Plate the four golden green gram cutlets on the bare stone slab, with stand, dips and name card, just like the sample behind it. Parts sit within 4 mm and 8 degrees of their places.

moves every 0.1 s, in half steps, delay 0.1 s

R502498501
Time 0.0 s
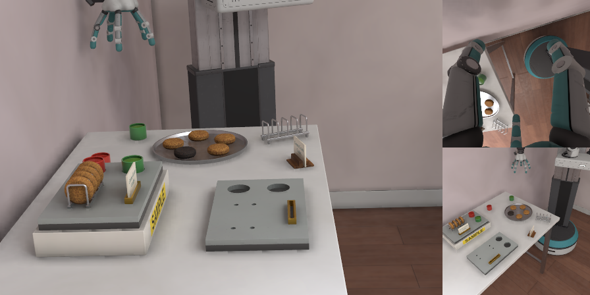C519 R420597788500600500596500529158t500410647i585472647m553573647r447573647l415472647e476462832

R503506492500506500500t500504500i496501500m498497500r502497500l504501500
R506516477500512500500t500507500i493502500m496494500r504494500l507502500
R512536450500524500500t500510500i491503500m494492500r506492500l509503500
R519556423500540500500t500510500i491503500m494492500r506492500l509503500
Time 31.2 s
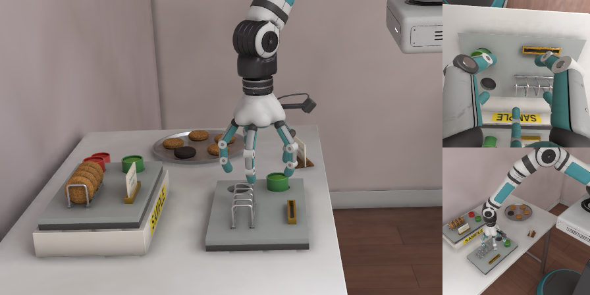C519 R512628599500600500419500441111t500435647i558481647m537551647r463551647l441481647e565492643

R543500624501488498500t500507500i489504500m493491500r507491500l511504500
R543502624501488498500t500508500i490503500m493491500r507491500l511504500
R544504626500488500500t500508500i495501500m496495500r503496500l505502500
R544504626502490501500t500509500i496501500m497496500r503496500l505502500
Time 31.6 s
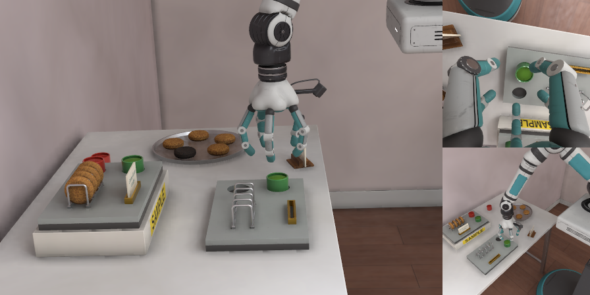C519 R521629626500600499425500434088t500444647i546485647m530541647r471540647l453485647e567481655

R543504624503490499500t500510500m497497500r502497500
R544506623501488498500t500505500
R542506619500488500500t500501499m499498499r501498499l502500499
R537506611502490501500t500504499i494502498m496494498r504494498l507502498
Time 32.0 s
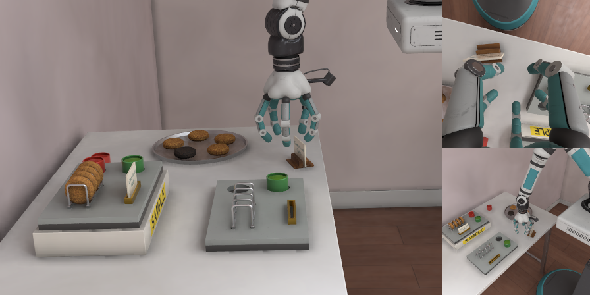C519 R530631653500600499430500428077t500453647i543486647m527537647r473537647l456486647e567475667

R530504584503492499500t500502500i499500500m500499500r500499500l501500500
R520502552i501500500l499500500
R509500526500498500500r499502501l497499501
hold
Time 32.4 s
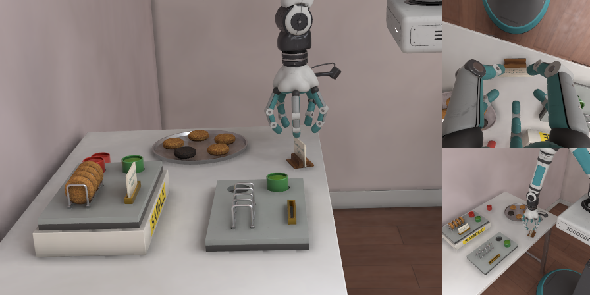C519 R535632668500600500434500425073t500455646i542486646m526536647r474535647l458487646e566472676

R503498502r500501500
hold
hold
hold
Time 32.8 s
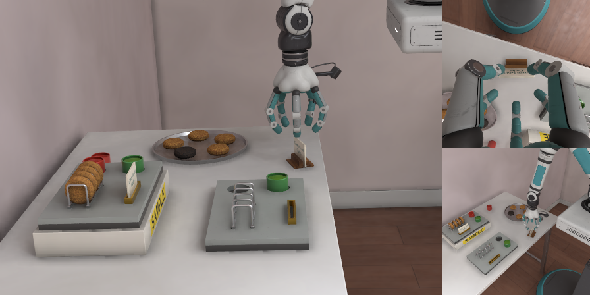C519 R535632668500600500434500425074t500455646i543486646m526536647r474536647l457486647e566472677

R502504501t500503500i497501500m497497500r502497500l504501500
R502512501t500507500i494502500m495494500r504494500l507502500
R502524501502498501500t500509500i491503500m494491500r506491500l510503500
R503532502t500511500i490503500m493491500r507491500l511504500
R503534502t500511500i489504500m493490500r507490500l511504500
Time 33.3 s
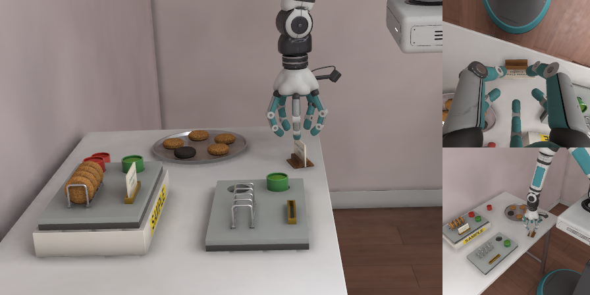C519 R535635668500600500435500424061t500461646i538488646m522531647r477531647l463488647e564475676

R503530502t500511500i489504500m493490500r507490500l511504500
R503522502t500511500i489504500m493490499r507490499l511504499
R505514503t500511500i489503500r507490499l511504499
Rt500505500m496495500r504495500l506502500
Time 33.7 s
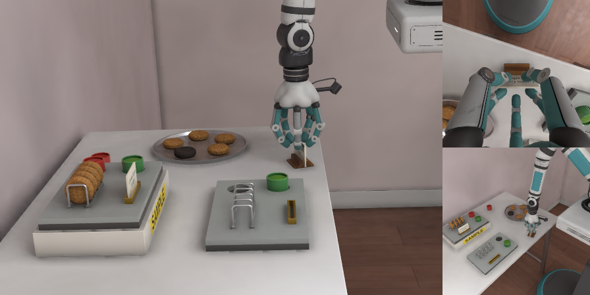C519 R536641669500600501435500424033t500475647i525492647m514519647r485520647l476493647e559480675

Rt500505500m497496500r503496500l505501500
Rt500502499i497501499m499498499r502498499l502500499
R502498501t500506497i493503496m496494496r505494496l507502496
Rt500501500i499500500m500499500r501500500l501500500
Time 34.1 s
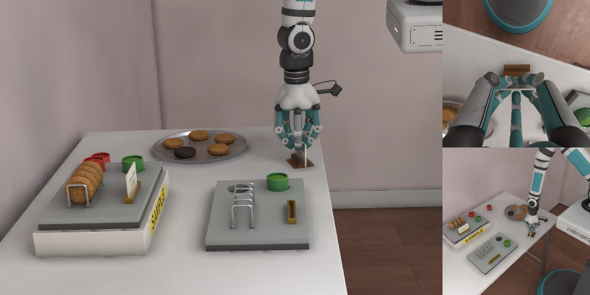C519 R536642669500600500435500424019t500482646i518494647m510514647r490514647l483495647e558480675

Rt500503499i495502498m497496498r503496498l505501498
Rt500506497i491503495m495492495r505493495l509502495
Rt500509495i487504493m492489493r507489493l513504493
Ri490504494m495491495r505492495l510502495
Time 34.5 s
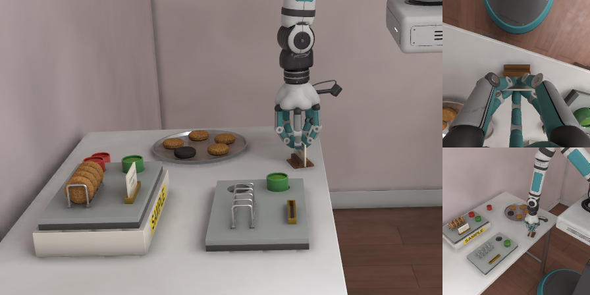C519 R536642669500600500435500424011t500485645i514495645m507511644r493510644l487496644e558480675

hold
Rl508501496
Rt500506497i493504496r504495496
Rm497493496l507501496
